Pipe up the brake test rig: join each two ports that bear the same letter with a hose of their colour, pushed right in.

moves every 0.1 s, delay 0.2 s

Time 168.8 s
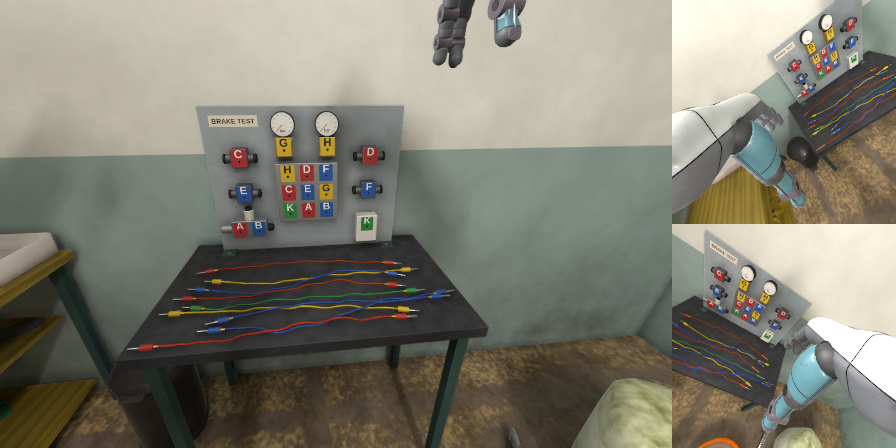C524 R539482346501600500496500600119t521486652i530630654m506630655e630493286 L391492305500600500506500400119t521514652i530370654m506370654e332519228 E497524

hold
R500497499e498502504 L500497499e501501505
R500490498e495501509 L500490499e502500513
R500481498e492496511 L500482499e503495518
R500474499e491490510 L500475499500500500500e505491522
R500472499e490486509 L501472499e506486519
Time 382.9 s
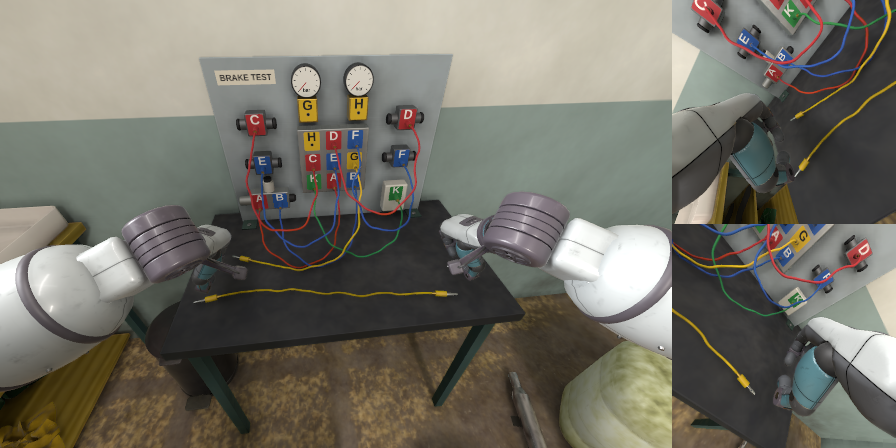C538 R568614357527596512486491599010t524537633i526580635m508554593e653582261 L425616350469595504508507401010t524463633i526420635m508445592e351591257 E497538

R505528495499514501500 L475525496500485499500e498505488
R504520497500510500500 L482518497500489500500
R502512498500506500500 L491510498500494500500
R500505499
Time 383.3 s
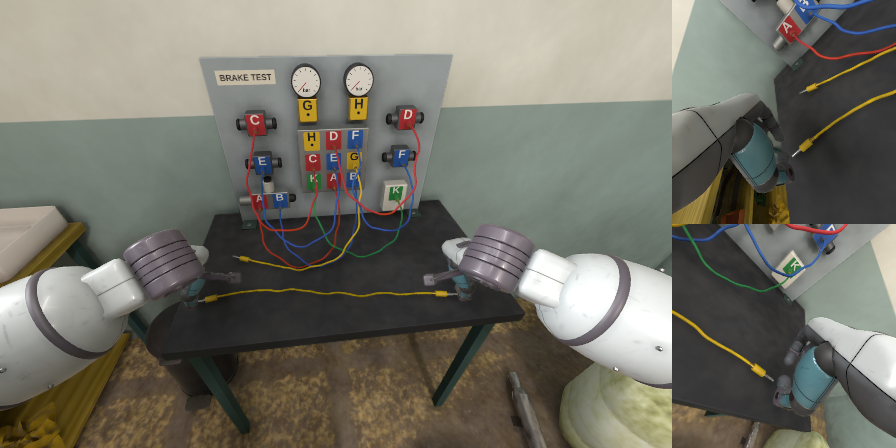C538 R571627355526596504509493599010t524537633i526580635m508554593e650589261 L414627348471596497531507405010t524463633i526420635m508445592e350592251 E497538

hold
hold
R491504502500497499500 L510503504500501500500
R483508503500495499500 L519508507500502500500
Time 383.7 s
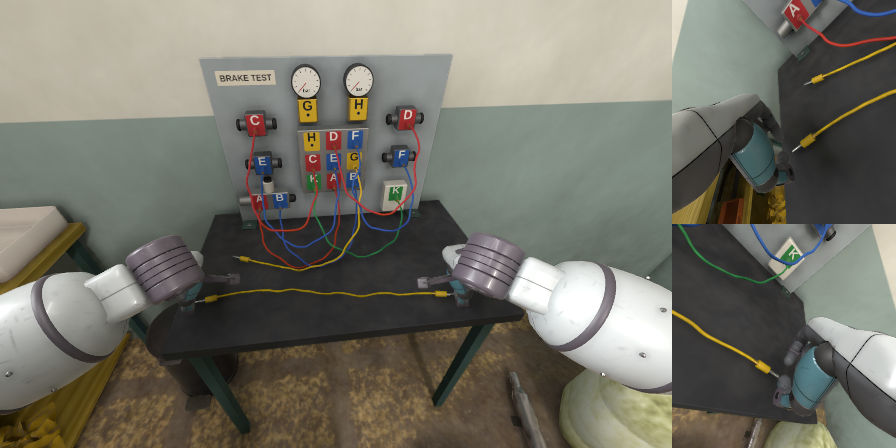C538 R571629355526596504513493599010t524537633i526580635m508554593e649590261 L412629348471596496534507406010t524463633i526420635m508445592e350593251 E497538

R479514503499494499500e491509509 L523513508
R483515503499495500500 L519515507500502500500
R490516501500497500500 L512515504500501500500
R496514500 L505515501
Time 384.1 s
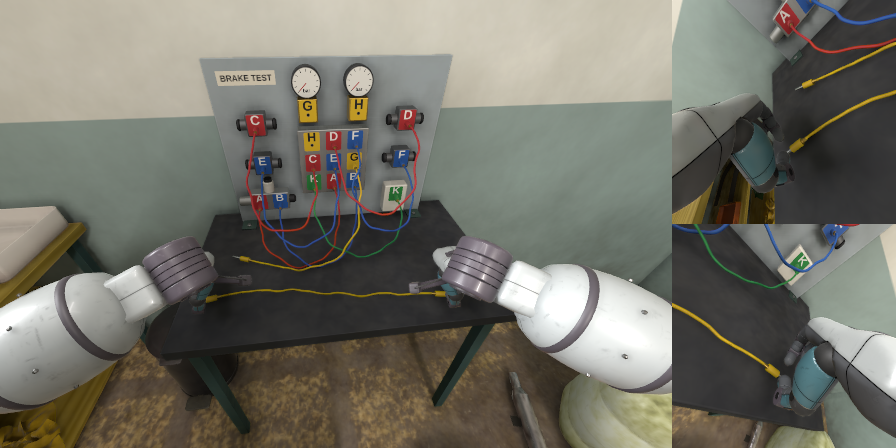C538 R565633355528596504506494600010t524537633i526580635m508554593e645593264 L419632350471596497532507406010t524463633i526420635m508445592e355598255 E497538

R499509499 L501510500
R500503500 L500504500
hold
R501502500
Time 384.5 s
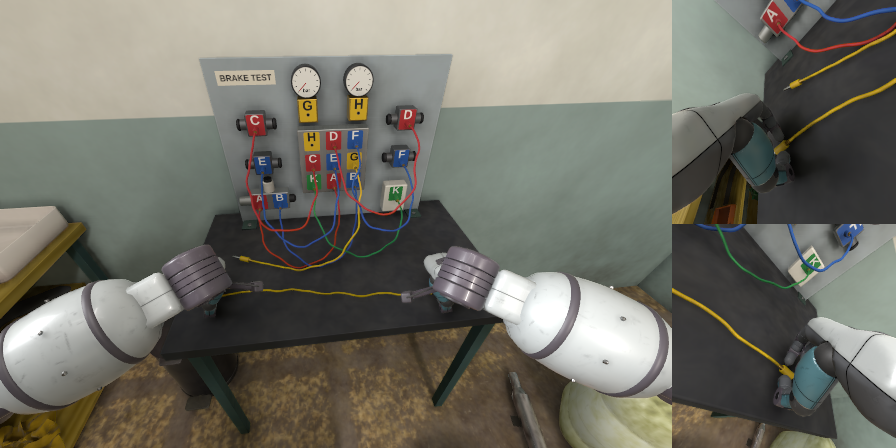C538 R563637356527596505505493600009t524537633i526580635m508554593e645595264 L421637351471596497532507405010t524463633i526420635m508445592e357600256 E497538

hold
Rt500501500i500497500 Lt500498500i500503500
R500503501t500503500i500495500 Lt500496500i500505500
L500502500
Rt500503500i500496500 Lt500497500i500505500
Rt500503500i500496500 Lt500498500i500504500
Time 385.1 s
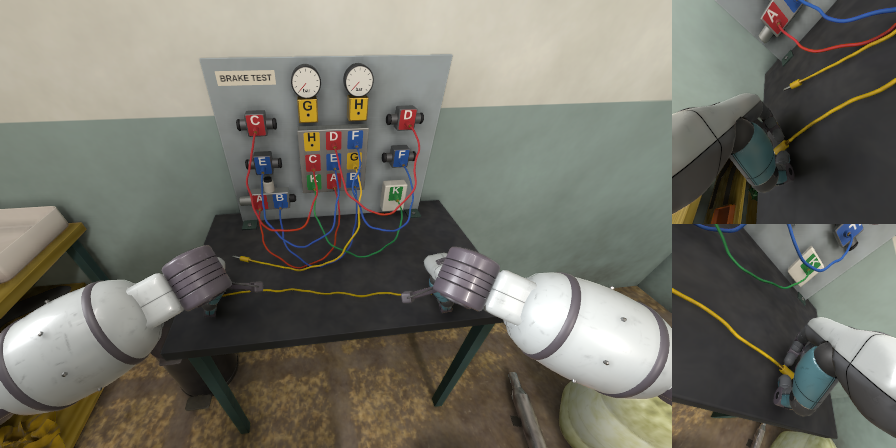C538 R563637356527596506505493600006t524539633i526577635m508554593e645595264 L421637351471596497532507405006t524461633i526423635m508445592e356600256 E497538

Ri500496501 Lt500498500i500504500
Rt500503501i500496501 Lt500497500i500504500
Rt500499501i500496501 Lt500496500i500499500
Rt501502498i501497498m500500499 Lt500499499i500501499
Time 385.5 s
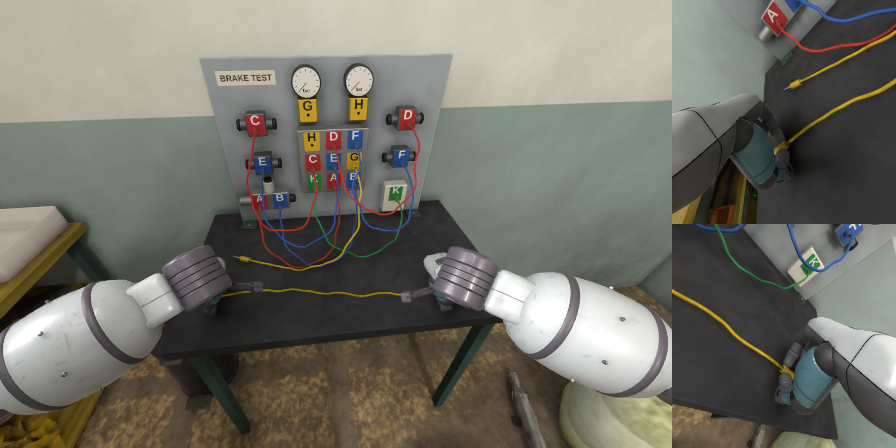C538 R563637356527596506505493600002t524542633i527573635m508554593e645595264 L421637351471596497532507405002t524458633i527427635m508445592e356600256 E497538

Rt501507496i501494496m500500496 Lt501495497i501505497m500500497
R499499499t502511494i502491494 L502496501t502492496i502510496m500501496
R496488499t502510496i502492496m500500496 L505486502t502491496i502510496e501495508
R492477501500497499500i501492497m500500496 L509474502500502500500m500500496e501492513
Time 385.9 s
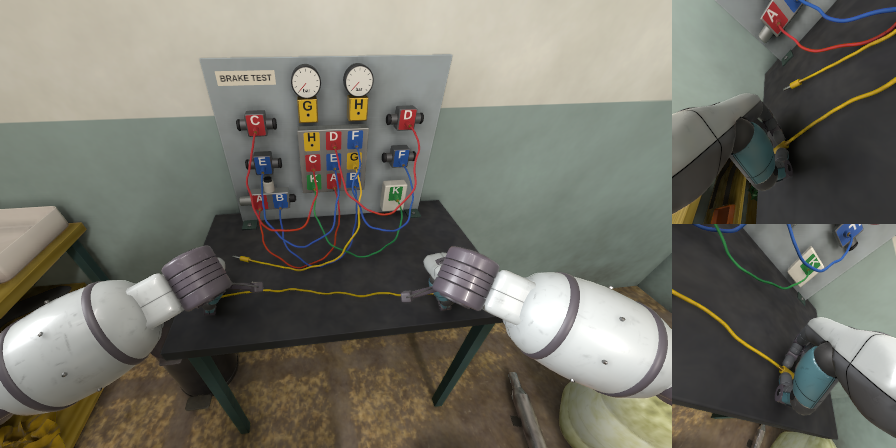C538 R563637356527596506505493600000t524543632i527571634m508554590e645595264 L421637351471596497532507405000t524457632i527428634m508445591e357600256 E497538

R489469504499494499500t501505499i501495499m500500496 L512465501499506501500t501495498i501505498m500500496e501489515
R486467506499489498500t500503499i500496499m500500496 L516459500499510502500t500496499i500504499m500500496e502488517
R485466508499485498500m500500496 L519452500498514502500m500500496e501484518
R484468508499483497500m500500496 L522450499498517502500m500500496e502482520
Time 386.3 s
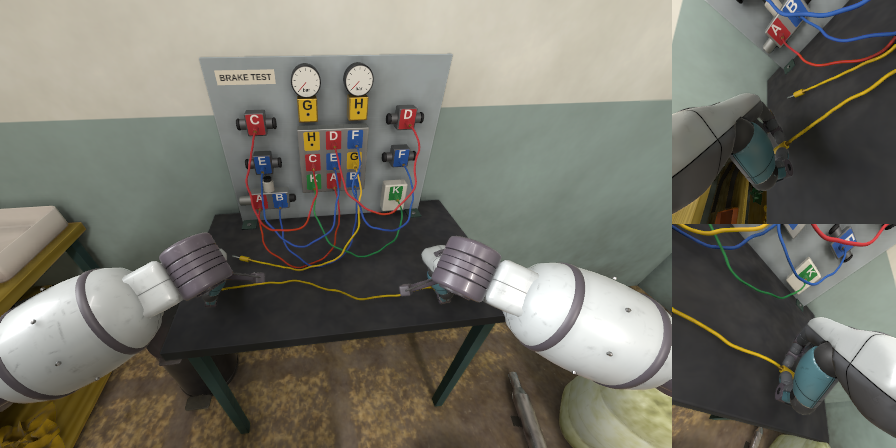C538 R559628357528596506499494600000t524543632i527571635m509554585e643592268 L425626351470595498526506404000t524457632i528429635m508446586e357596261 E497538

R484467509499482497500t501506498i501494497m500500496 L523448498498519503500t501495498i501505497m500500496e502480521
R483467509499482497500t501507498i501493497m500501497 L522450498498519503500t501496498m500500497e503480521
R484467509499482497500t502508497i502492496 L522449499498518503500t501495498m500499498e505479523
R484467508498482497500t502509496i502491495m500501499 L522449499497518502500t501494497i501506497m500498498e507479524
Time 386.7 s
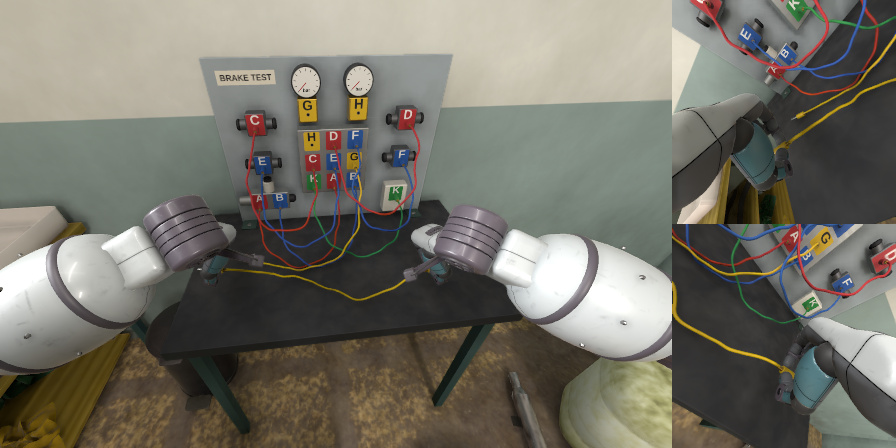C538 R553614360531594513475495597000t524543633i527571635m509555580e643586274 L434606351466594503503505400000t524457633i527429635m508446581e358588269 E497538

R484468508498482497500t502510496i502490495 L523449498497518502500t501492496i501507496e508478525
R484467509499481498500t502511495i502489494 L523451499497518502500t502491496i502508496
R484468509499481498500 L524454501498518503500t502490496i502510495
R485468509498482498500t502512495i502488494 L526459504498519503500
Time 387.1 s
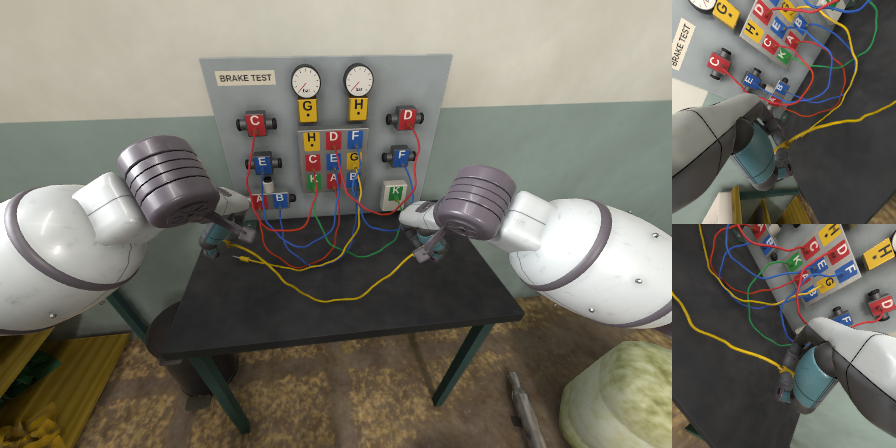C538 R546601364531593519451499587000t524544633i527571635m509556579e641581281 L443586351464593509477501403000t524457633i527429635m508444579e361580280 E497538

R485468509498482497500 L528467508498519502500t502489495i502511494
R484467509499482497500e493482518 L530475512497519502500
R484467509499482497500 L531482515497519502500
R485467509499482497500 L533488518498519503500
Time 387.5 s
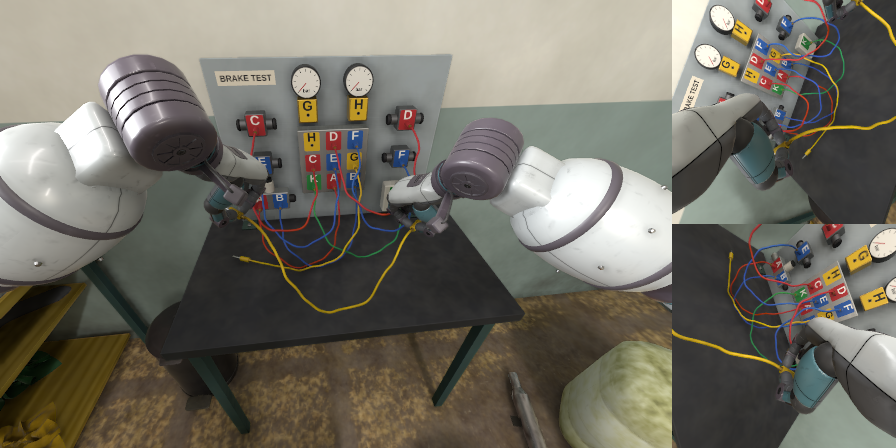C538 R540588367530592526430503571000t523544633i528571636m509556579e638574288 L453571353463592516453496412000t524456633i528429635m508444578e368573290 E498538

R484468509498482498500 L534493520498519503500
R485468508499482498500 L534496521498519502500
R486470508499483498500 L532497520499518502500e521494517
R488474507499486497500 L528498517499515501500e518494514
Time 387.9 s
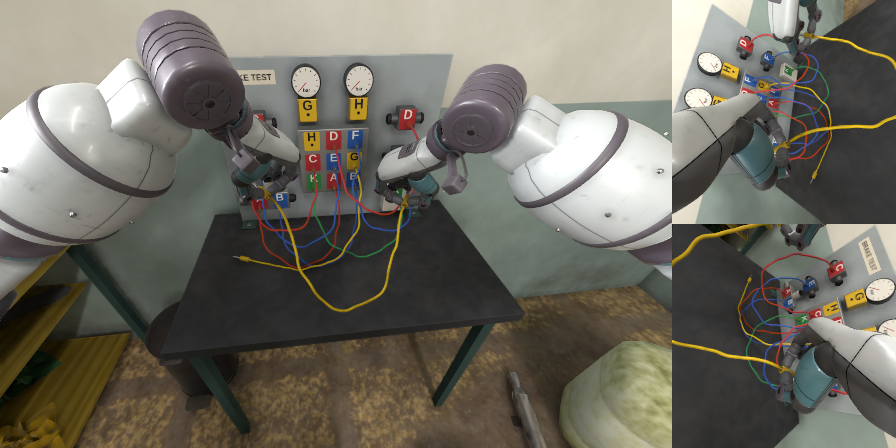C538 R533574371527591532415507552000t523544633i528571636m509556579e633568296 L467566361464591522431490428000t524456633i528429635m508444578e378570300 E497538

R490480505499489498500 L522498513499512501500
R494488503499493499500 L513499509500508500500
R498495502 L506499504
Rt503507497i501491495m500500499 Lt501491496i501510495
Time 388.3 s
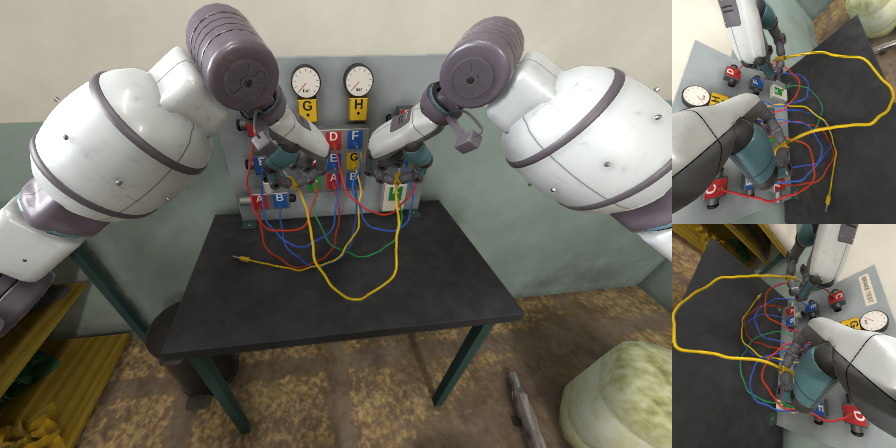C538 R529565374524590536407511535000t523544633i528571636m509556579e629564301 L477565368466590527419487443000t524456633i528429635m508444578e385568305 E497538

Rt502504499i500494497 Lt501494498i500506497
Lt501496499i500505498
hold
hold
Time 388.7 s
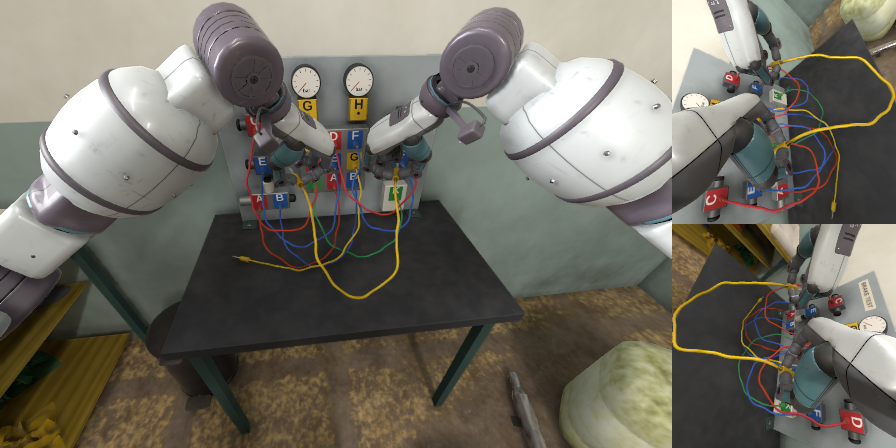C538 R528564374523591535406511533000t524544633i527571636m509556578e628564301 L478565368467590528418488445000t524457633i527429635m508444578e385569305 E497538

Lt501495498
hold
hold
hold
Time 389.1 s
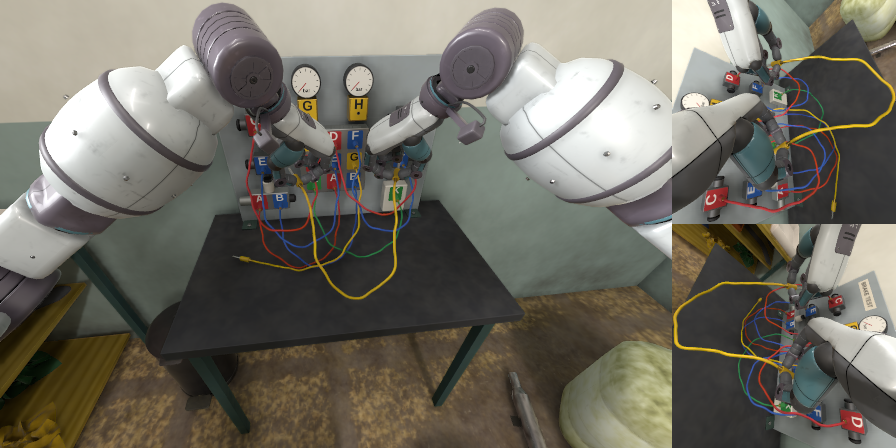C538 R528564374523591535406511534000t524543634i527571636m509556578e628564301 L478565368467590528418488445000t524457633i527429635m508444578e385569305 E497538

hold
R496496510500497501500 L501502511500503499500
R492492522500493502500 L503505524500507498500
R488489535499490503500 L504508537500512497500
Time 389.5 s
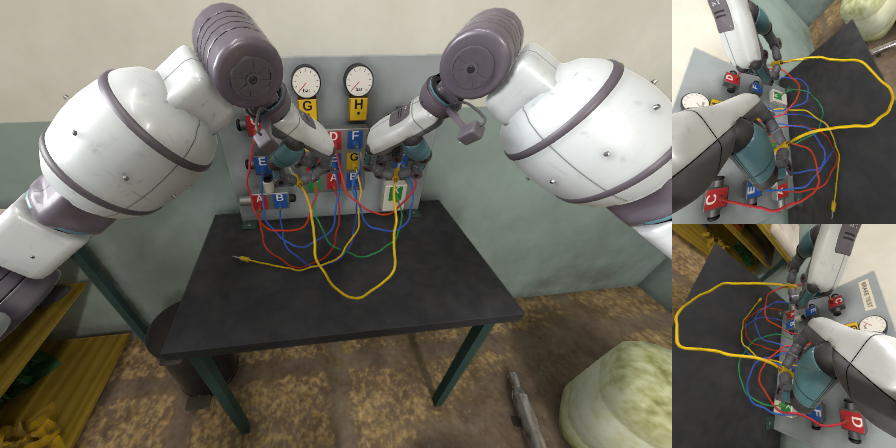C538 R528564375522591536406510532000t524543634i527571636m509556578e628564302 L478565370468590529417488446000t524457633i527429635m508444578e385569305 E497538

R485488543499488504500t501506497i501493496 L505510545500515496500t501494498i501506497
R484485547499487505500t502508497i502492495 L505511549500516495500t501493497i501507496
R483484548499486505500t502509496i502491494 L506511550500516494500t501491496i502509495
R484484548499486505500t502510496i502490494 L506510551501516494500t501490496i502510495
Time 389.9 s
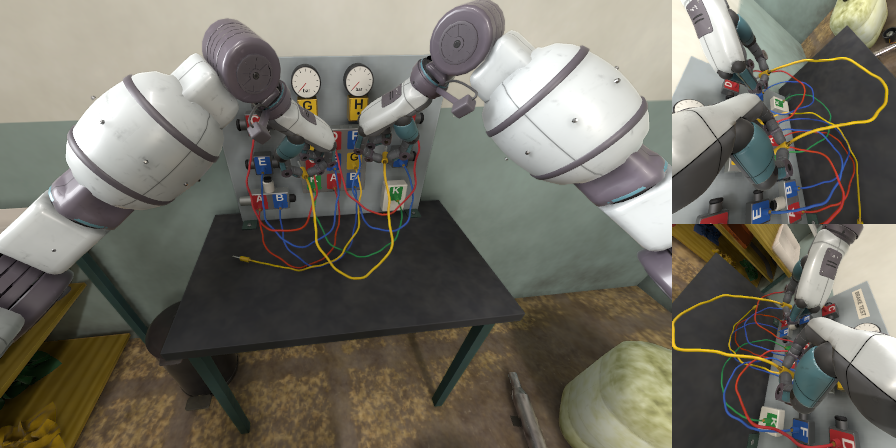C538 R522559391512592537402506517000t524543633i527571636m509556578e617562309 L481569386478592533408492462000t524457633i527429635m508444578e389571306 E497538

R484485547500487505500t502511495i502489493 L506510550502516495500t501489495i502511494
R487491543500490504500t502512495i502488493e468485519 L503509545502512497500t502489495
R490496538501494502500 L501508538501507498500
R495500530 L499505530501503499500
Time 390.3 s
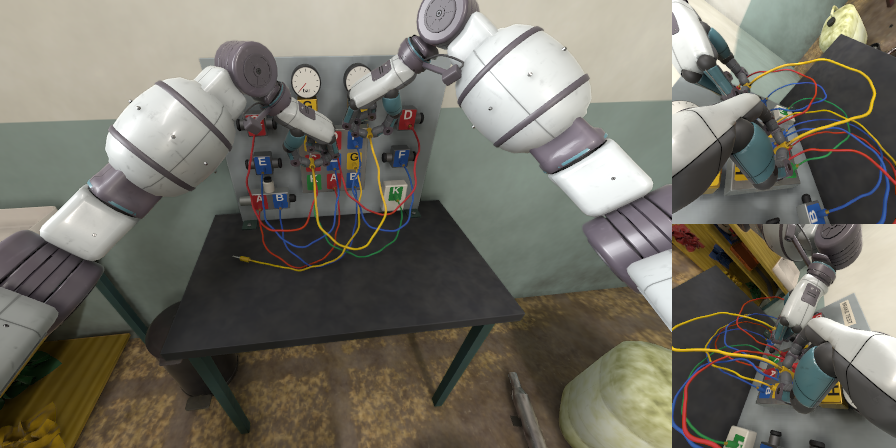C538 R515553410499593536400500499000t524544633i527571636m509556578e602557319 L483573406491593536402498482000t524456633i527429635m508444578e398572311 E497538

R497502522501500500500 L498503523
R499501512 L498501513
Rt502510496i502490494
R501500500t501506497i501493496 Lt501493497i502508496
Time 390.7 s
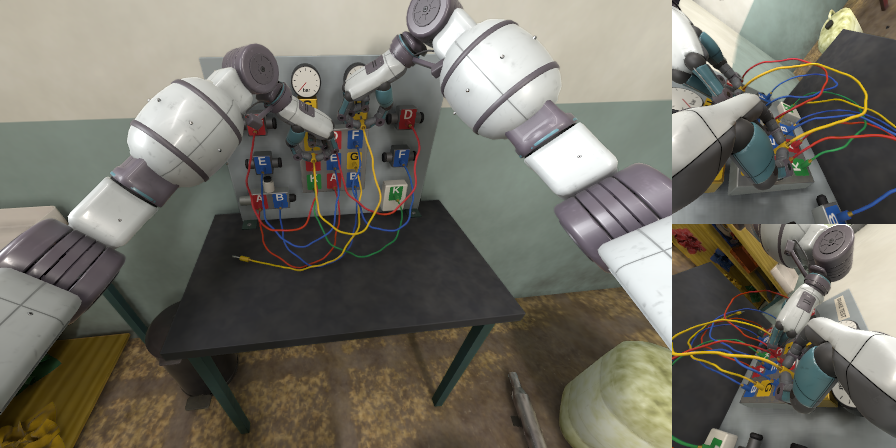C538 R513553420498593536400499497000t524544633i527571636m509556578e595554322 L483574416493593537401499485000t524456633i527429635m508444578e403570314 E497538

Rt501505498i501494497 Lt501496498i501505497
hold
hold
hold
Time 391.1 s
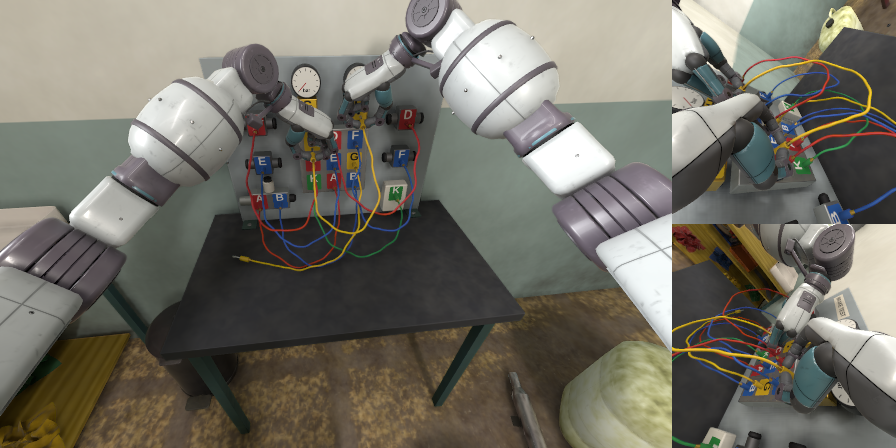C538 R513553420498593537400499497000t524543633i527571636m509556578e595554322 L483574416493593537401499485000t524457633i527429635m508444578e403570314 E497538

hold
hold
R499499503500497500500 L500499503500502499500
R499498507500494500500 L500499506500503499500
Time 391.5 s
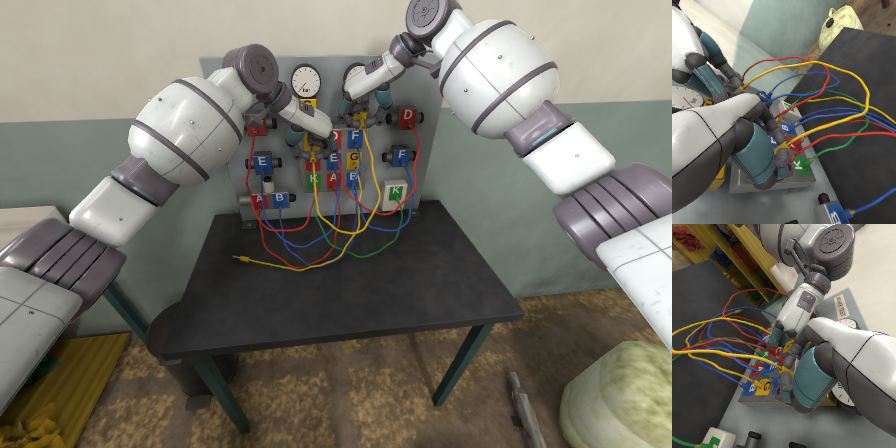C538 R513553420498593537400499497000t524543633i527571636m509556578e595554322 L483574416493593537401499485000t524457633i527429635m508444578e403570314 E497538

R499497509 L500498509
R499498508 L500498508
R499498506 L500497507
R499498505499500500500 L499498505
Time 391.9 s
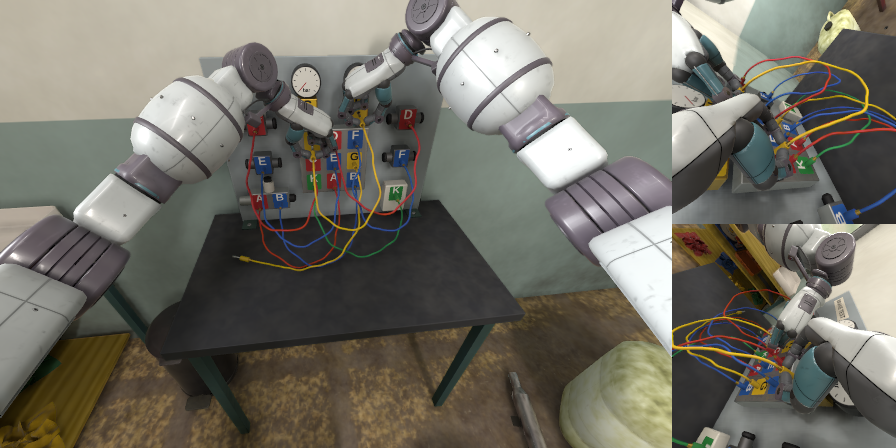C538 R513552423496593537400499492000t524543633i527571636m509556578e592552324 L483574419495593537401499488000t524457633i527429635m508444578e405569315 E497538

R500497505497500500500 L499497505497500500500e504490504
R499495505495500499500 L499496504493500499500
R500494506493500499500 L500494505490500499500
R499494508492500499500t501507497i502492495 L500494506490500499500t500494498i501506497
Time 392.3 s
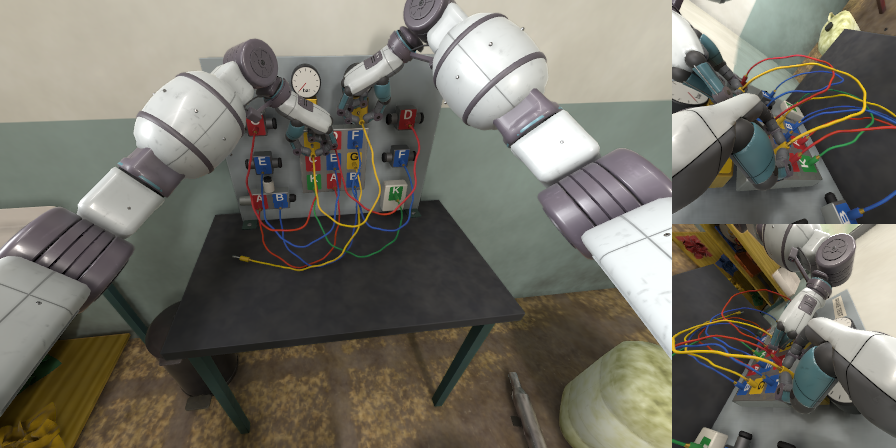C538 R512551424496594533400499491000t525543633i527571636m509556578e588549326 L482572421495594533401499488000t524457633i527429635m508444578e407565317 E497538

R499496510494501500500t501508497i502491495 L499496509493500499500t500493497i501507496
R499498510497501500500t500509496i502490494 L498498510496500500500t500492497i501508496
R500500508t500511495i502489493 L499500508t500491496i502509495
Rt500512495i502488493 L499500506t500489495i502510494
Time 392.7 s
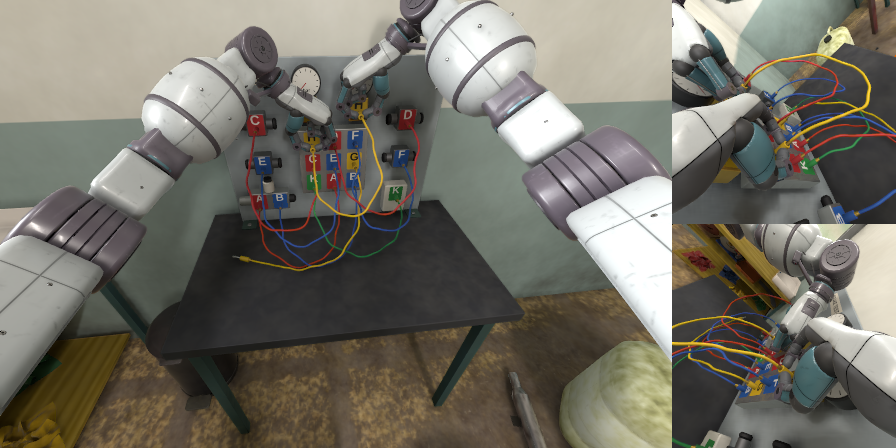C538 R512549427497597525400499492000t525543634i528571636m509556578e581543328 L482571423497597523401500488000t525457633i527429635m508444578e413560320 E497538

Lt500488495i502511494
hold
hold
R500500502t500506498i501494497 L500500502t500494497i501506497
